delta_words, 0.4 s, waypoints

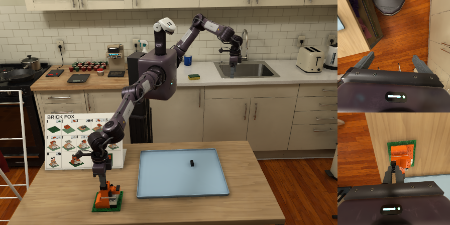R -297 848 1035, 0 100 0, -3 0 100, 8. L 401 639 1838, 0 100 0, 30 0 95, 110. Base. Camera 993, -1 44 90, 100 2 0

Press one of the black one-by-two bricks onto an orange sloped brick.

R down 8 away 1 tipaway 0 close 8 L right 0 B500500500
